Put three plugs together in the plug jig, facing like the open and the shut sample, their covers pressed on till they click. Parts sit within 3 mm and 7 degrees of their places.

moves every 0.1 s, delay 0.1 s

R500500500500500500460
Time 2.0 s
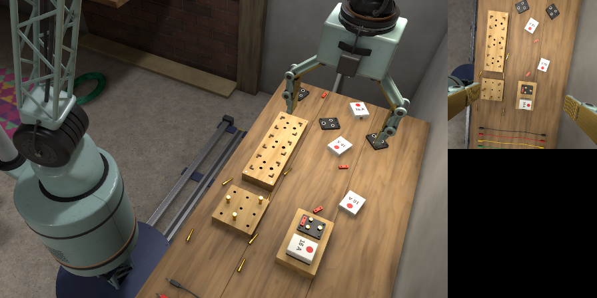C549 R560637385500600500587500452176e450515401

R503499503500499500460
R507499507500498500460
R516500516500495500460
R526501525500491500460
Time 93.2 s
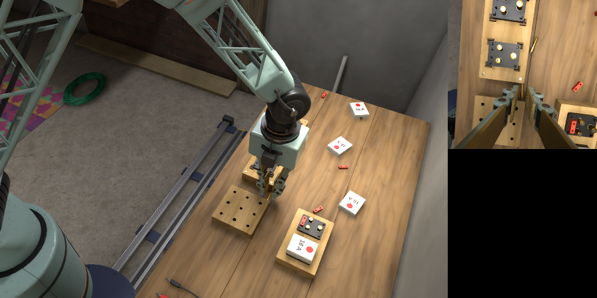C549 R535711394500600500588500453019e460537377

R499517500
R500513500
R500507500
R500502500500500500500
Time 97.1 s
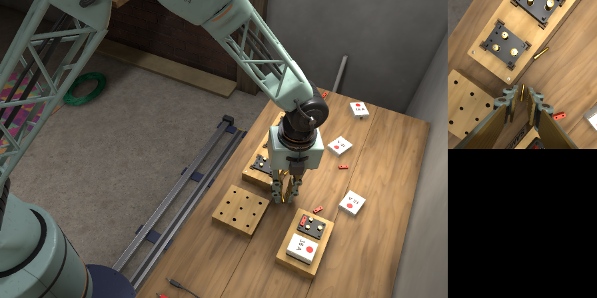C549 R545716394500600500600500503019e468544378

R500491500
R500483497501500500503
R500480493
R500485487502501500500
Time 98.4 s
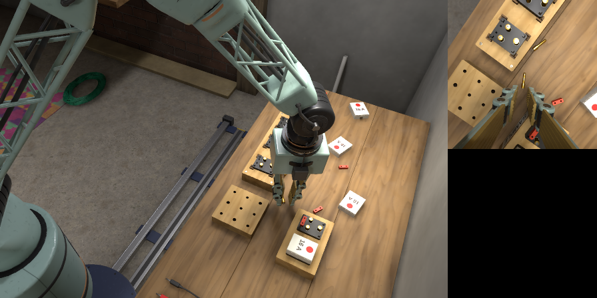C549 R545710388500600504600500501022e465540372

R500516500500498500500
R500513500
R500507500
R500502500
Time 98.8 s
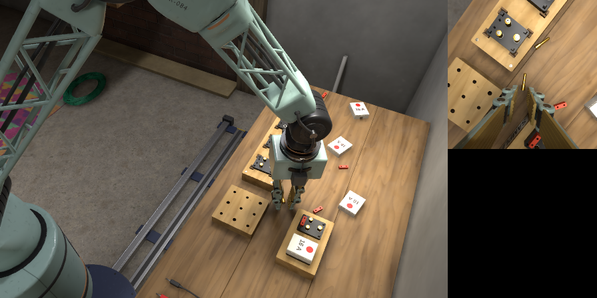C549 R545716388500600504600500503022e468543372

R500501500500500500497
R500500500500500500478
hold
hold
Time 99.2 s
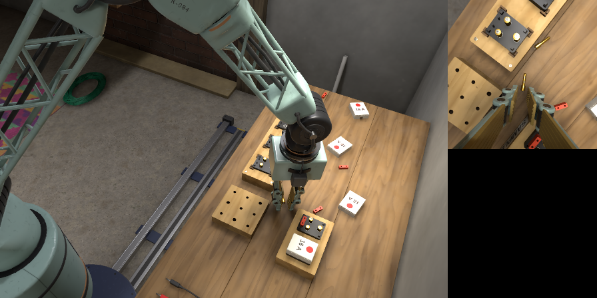C549 R545716388500600504600500503016e468543372

hold
hold
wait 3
R500494500
R500486501
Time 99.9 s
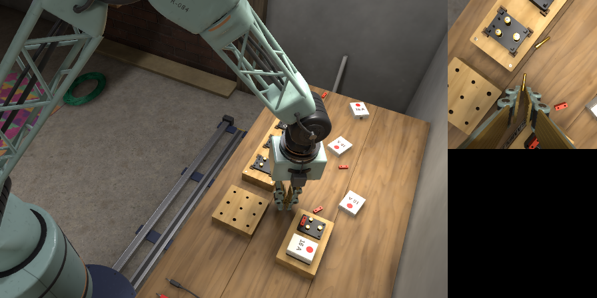C549 R545716388500600504600500503009e468543372

R501473506497498502500
R503464514493495505500
R505461527486491509500
R506462536481487511500
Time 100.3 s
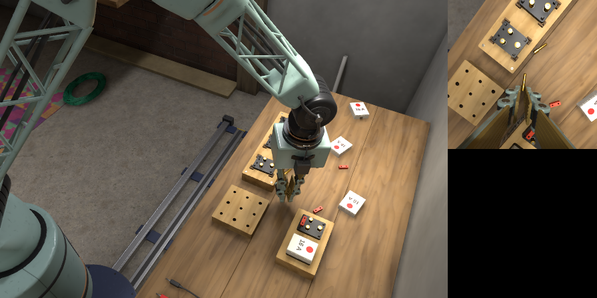C549 R546703392496600498600504508009e464540378

R506470541476486510500
R506479541475486506500
R505486541475485503500
R503490540474484500500
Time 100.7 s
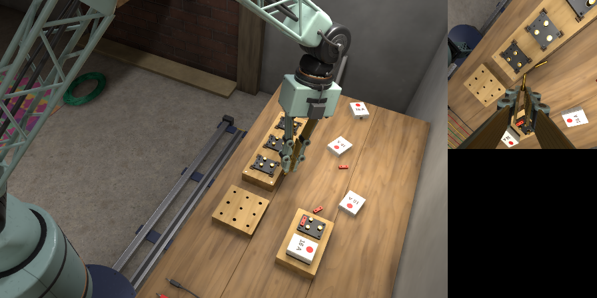C549 R548691409488593465595521524009e467550402

R502493541474484497500
R502495542473483493500
R501497542474481489500
R500499543475478485500
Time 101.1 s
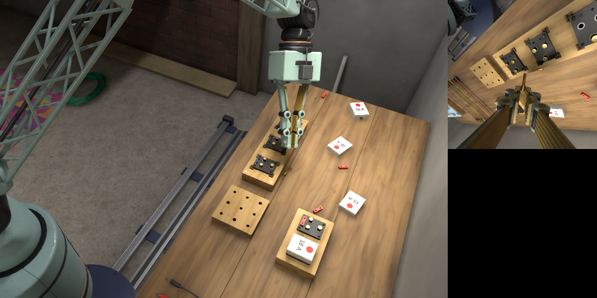C549 R549688424501578437590527535009e466558422

R499501543477476481500
R499504543480474478500
R499506541484473476500
R499508537488473477500
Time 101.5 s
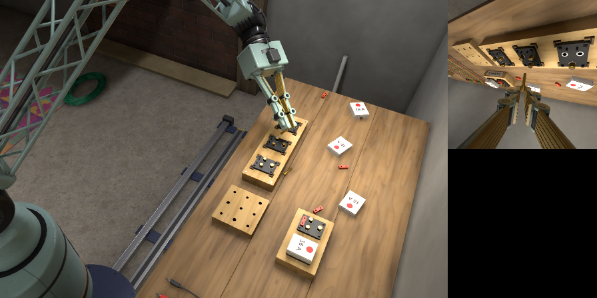C549 R549688443547544423579518558009e451567450

R499511533493474479500
R500513528496476482500
R499514522498480486500
R500514515499486490500
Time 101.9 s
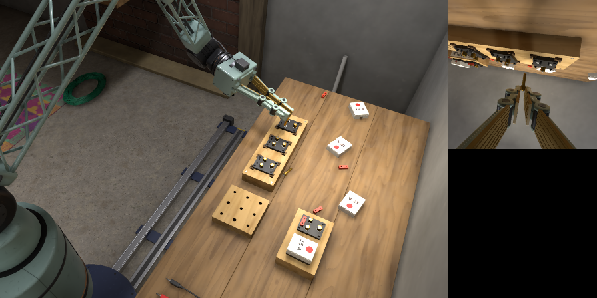C549 R549693456581518444557504582009e447574461

R500513509500492495500
R500509504500496498500
R500504501
hold
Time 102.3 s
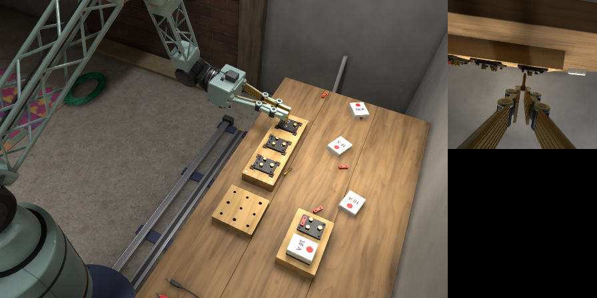C549 R548697460588511453547500588009e447579464

hold
hold
hold
R500501499
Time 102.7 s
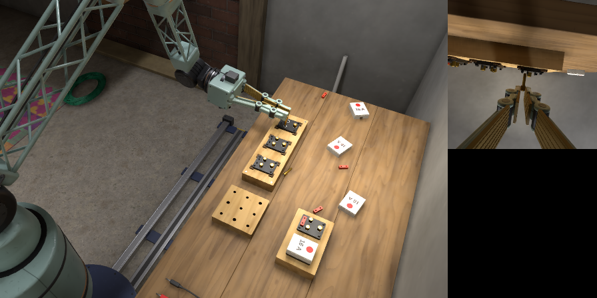C549 R548698460588512453547500588009e447578464

R500503499
R500506499
R500509500
R500512500
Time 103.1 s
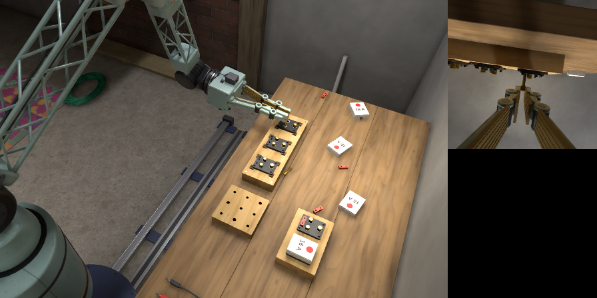C549 R549700460588511453547500588009e448580465

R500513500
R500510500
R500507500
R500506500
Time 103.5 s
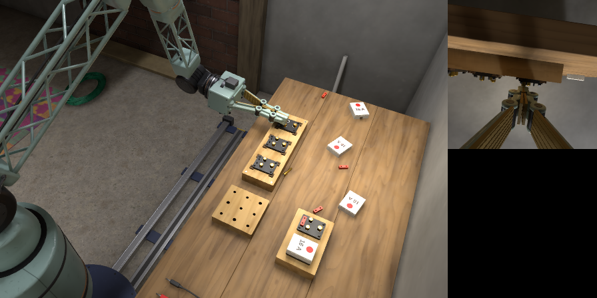C549 R549703460588510453547500588000e450584467

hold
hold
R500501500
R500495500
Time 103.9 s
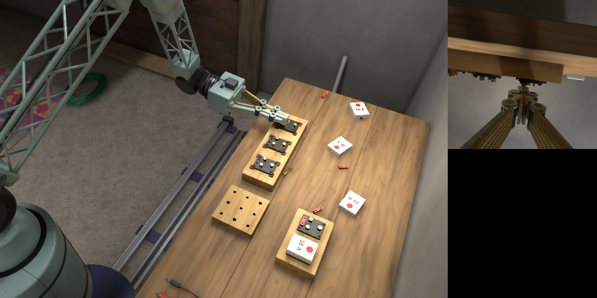C549 R549703460588510453547500588000e450584467

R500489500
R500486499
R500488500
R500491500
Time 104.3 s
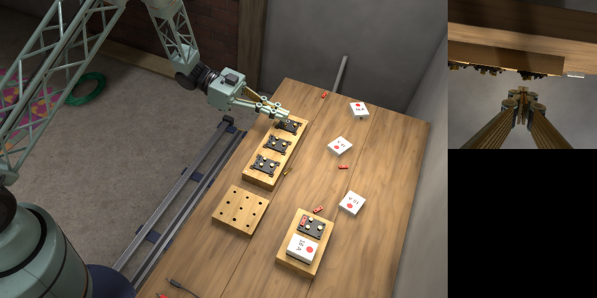C549 R549698460588512453547500588000e448579464

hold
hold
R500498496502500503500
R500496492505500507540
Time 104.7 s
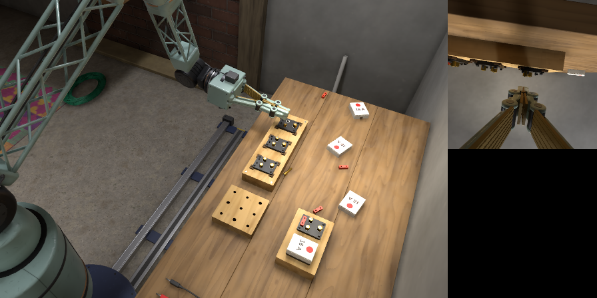C549 R549698459587513453547500588000e447577463

R501494484508500513540
R502496479511500519540
R502495474514501523540
R502496473515501525527
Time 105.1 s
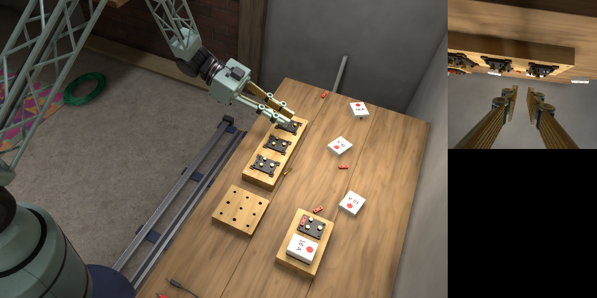C549 R549696451581539456548499588038e444558446

R502497472516501526500
R503498473515501525500
R503499476514501522500
R503501478513501521500
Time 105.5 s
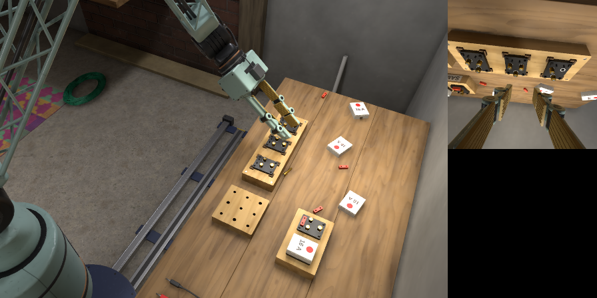C549 R550695439562571466550498587051e443541422

R503501479512501519500
R504502481511501517500
R503504482509501516500
R503505481509501516500
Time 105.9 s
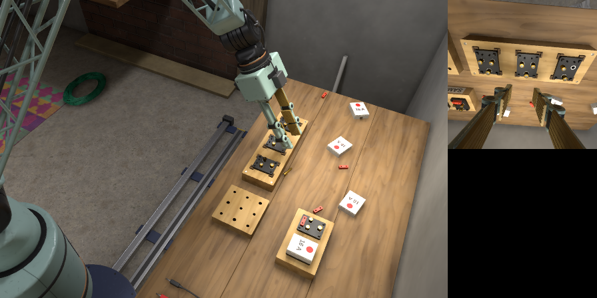C549 R552696431541588478552498586051e447536407

R503506481509501515500
R504509481509501516500
R503512481509501517500
R503516480510502517500
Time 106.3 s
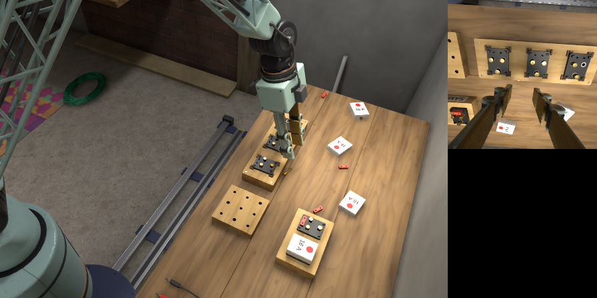C549 R553699423520597489554499584051e456539396

R502521481510502517500
R503524485508501514500
R501522491504500508500
R499514496502500503500
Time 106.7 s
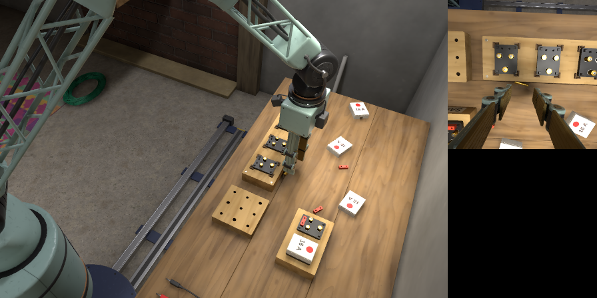C549 R554708417500600500555500583051e469547389

hold
hold
hold
hold
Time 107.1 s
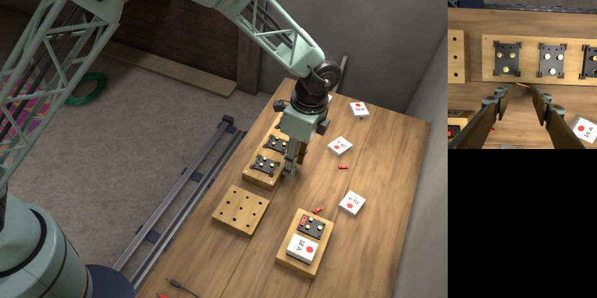C549 R554709416500600500555500583051e469547389

R500501500
hold
hold
R499500499
hold
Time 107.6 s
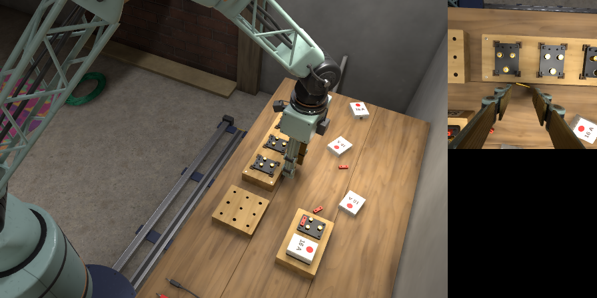C549 R554709416500600500555500583051e469547389

hold
hold
R500508501
R500515501
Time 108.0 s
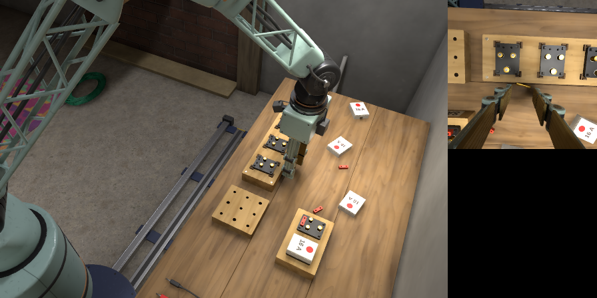C549 R554710416500600500555500583051e470547389

R501517500
R500512500
R500506500
hold
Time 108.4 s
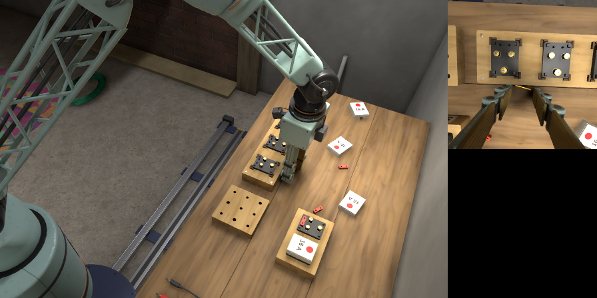C549 R554716416500600500555500583051e473550390

hold
R500501500500500500480
hold
hold
hold
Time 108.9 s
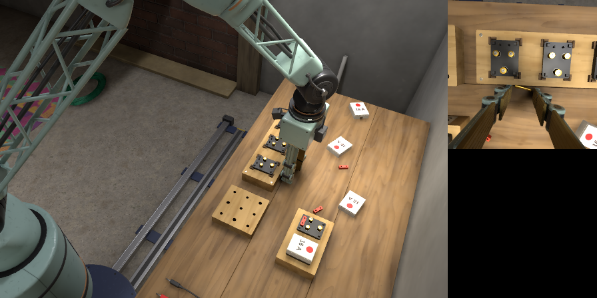C549 R554716416500600500555500583046e472550390

R500500500
hold
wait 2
R501496500500498500500
R503492500500496500500
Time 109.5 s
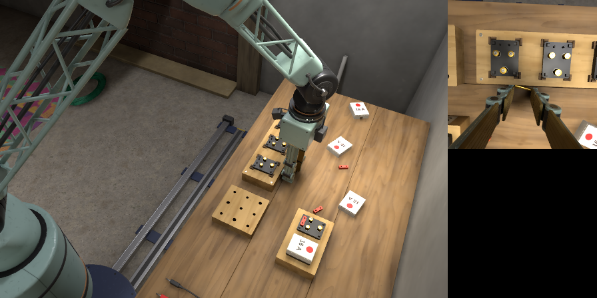C549 R554715416500600500554500584040e472550390

R507491501500490500500
R512494502500484500500
R516497503500479500500
R517501503500476500500
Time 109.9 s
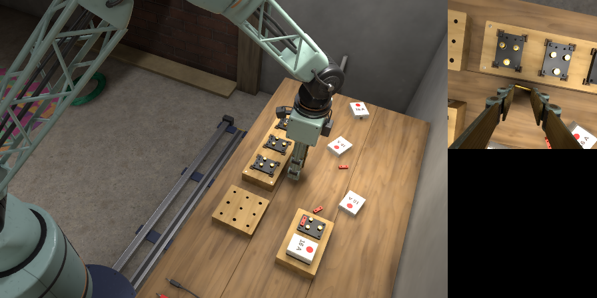C549 R558712417500600500539500592040e473550390

R516504503500478500500
R513506502500483499500
R508507501500489499500
R504507500500494499500
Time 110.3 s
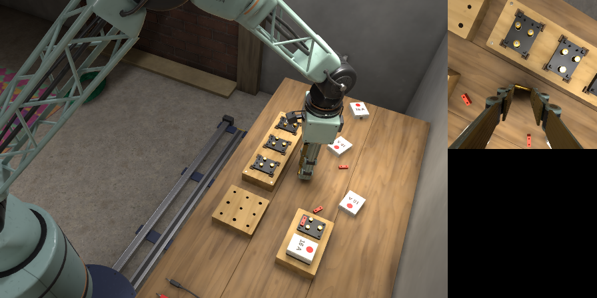C549 R564714418499600500509500600040e478555391

R502505500501497499500
hold
hold
hold
